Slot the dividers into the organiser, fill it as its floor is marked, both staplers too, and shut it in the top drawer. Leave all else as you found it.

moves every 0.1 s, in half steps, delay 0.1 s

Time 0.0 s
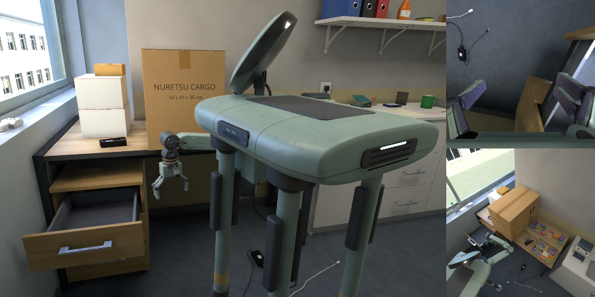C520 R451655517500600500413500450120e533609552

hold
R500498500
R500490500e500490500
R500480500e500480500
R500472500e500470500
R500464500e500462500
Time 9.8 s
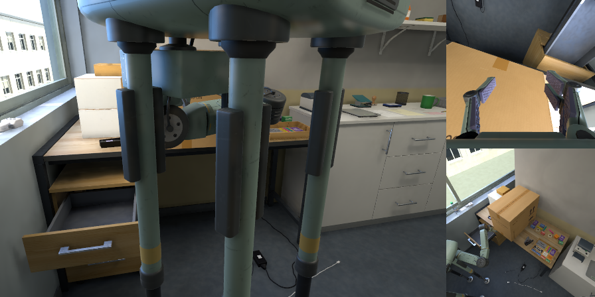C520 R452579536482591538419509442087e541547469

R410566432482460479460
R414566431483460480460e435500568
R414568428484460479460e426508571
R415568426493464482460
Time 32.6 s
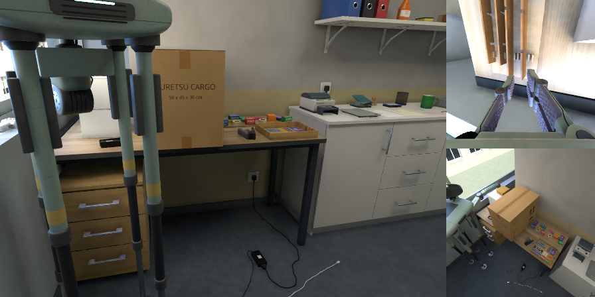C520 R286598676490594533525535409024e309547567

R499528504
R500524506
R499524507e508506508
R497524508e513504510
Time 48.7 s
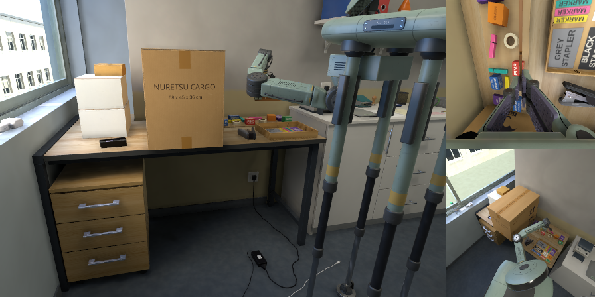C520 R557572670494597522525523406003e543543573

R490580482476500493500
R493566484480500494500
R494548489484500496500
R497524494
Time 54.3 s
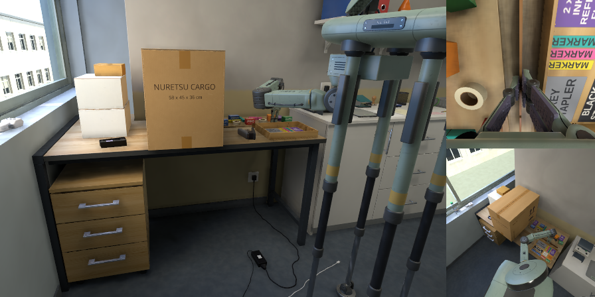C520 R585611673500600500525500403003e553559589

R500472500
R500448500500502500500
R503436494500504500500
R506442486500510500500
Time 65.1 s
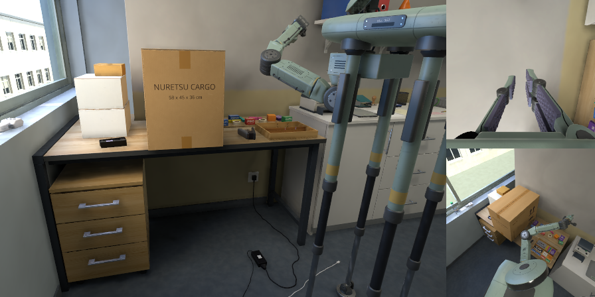C520 R596491707486534593505594466020e559517588

hold
B499503500
B496509500
B493515501
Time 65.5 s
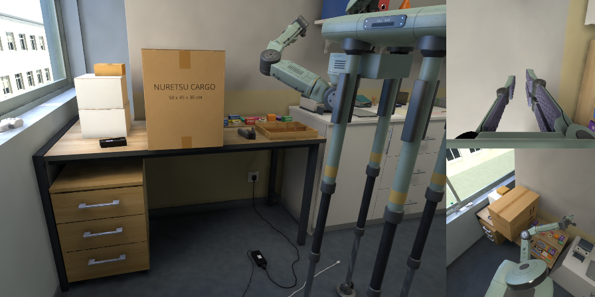C520 R596491706486534593505594466020e558517588

B491520502
B489525502
B487530501
B485534501
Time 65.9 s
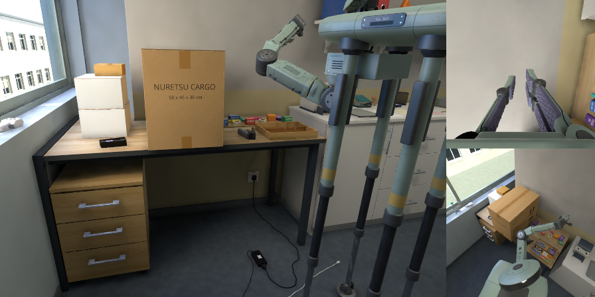C520 R589491697485534593505594466020e553517580

B484536502
B483538502
B483540502
B482542503
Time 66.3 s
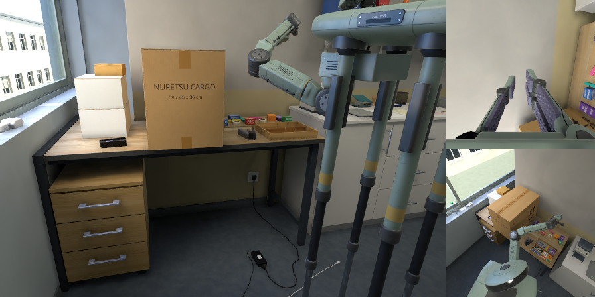C520 R578491682485534593505594466020e543517565

B482541503
B482540502
B483538502
B484536502
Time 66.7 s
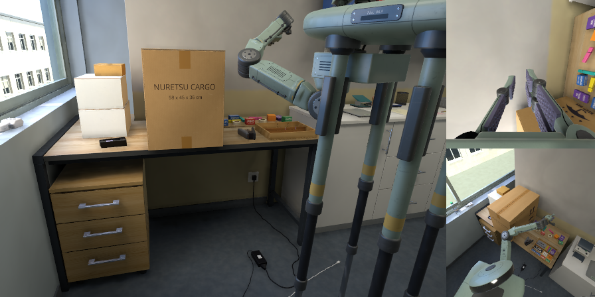C520 R565491666484534593505594466020e531518548

B486532502
B488528501
B490523501
B492518501
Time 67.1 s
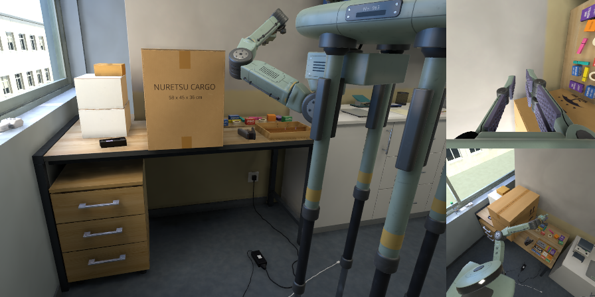C520 R555491653484534593506594466020e521518535

B494512501
B497506501
B500502500
B502503500
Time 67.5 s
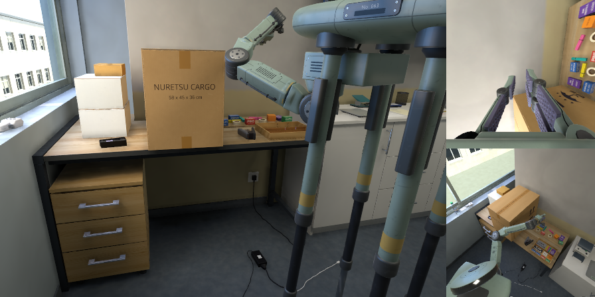C520 R552491648484534593506594467020e517518529

B503507500
B503512501
B505516501
B506519501
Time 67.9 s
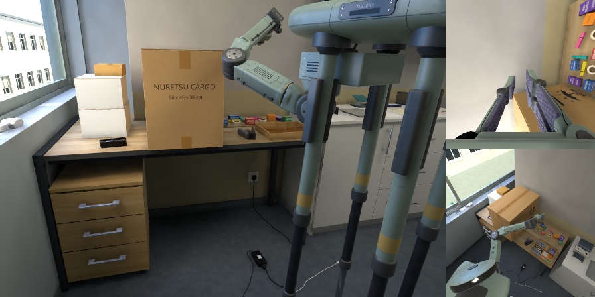C520 R548491648483534593506594466020e514517529

B508522501
B509525501
B510528501
B511531501
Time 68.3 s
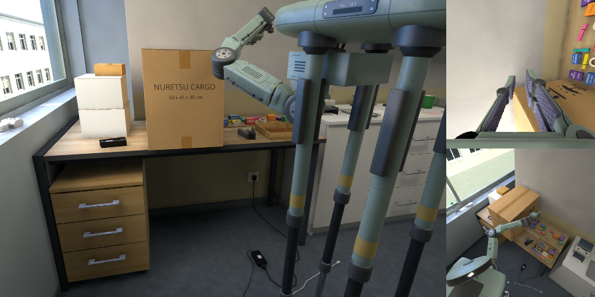C520 R537491645483534593506594466020e504517526

B512533502
B512535502
B513538502
B514541501
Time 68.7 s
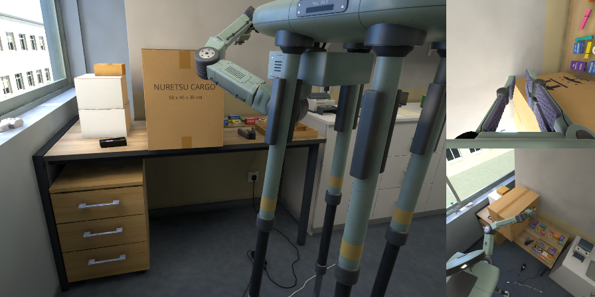C520 R521491641483534592506594466020e489517522

B515542502
B515542502
B515544502
B515543502
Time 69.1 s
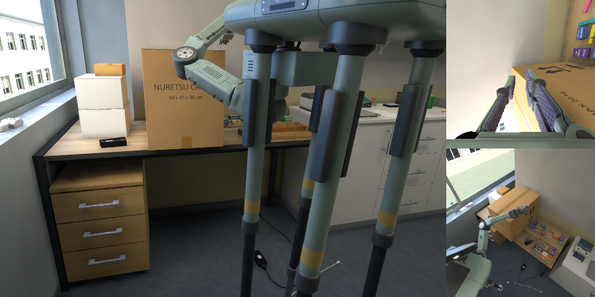C520 R500491636482534592506594466020e470517517

B516545502
B516544502
B515543502
B515543502
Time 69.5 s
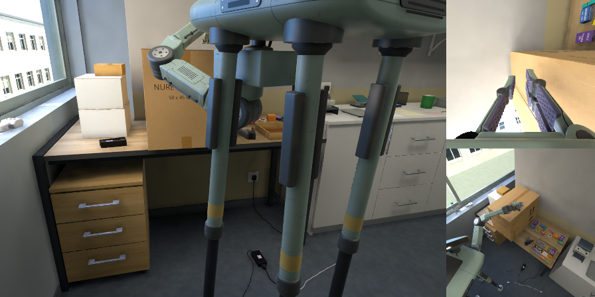C520 R479491631482534592506594467020e449518511

B514541502
B514541502
B514539502
B513537502
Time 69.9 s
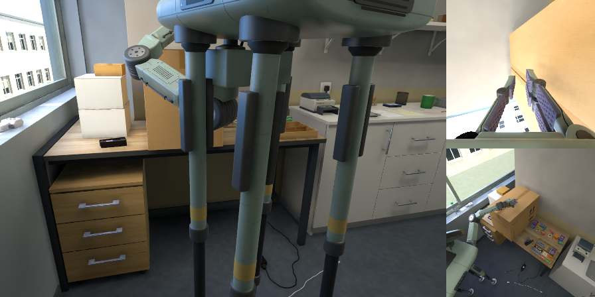C520 R459491625481534592507594467020e430518506

B512534501
B511532501
B510529501
B509526502
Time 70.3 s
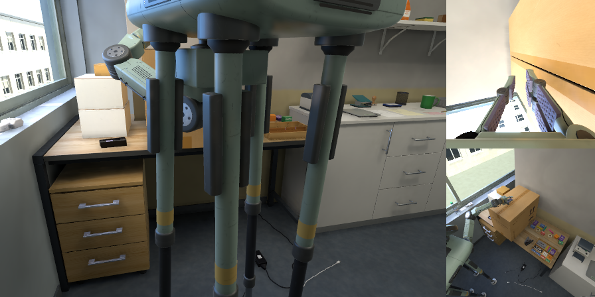C520 R443491621481534592507594467020e414518501

B508523501
B507519501
B506516501
B504512501
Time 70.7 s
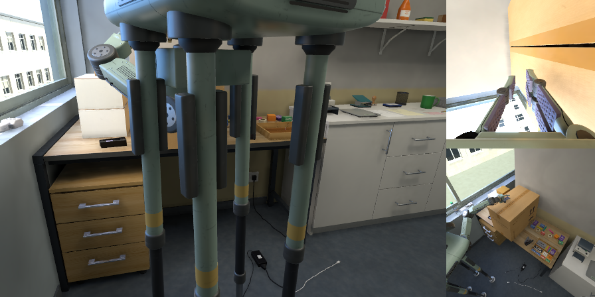C520 R432491618481534592507594467020e403518498

B503509500
B502505500
B502502500
B506503500
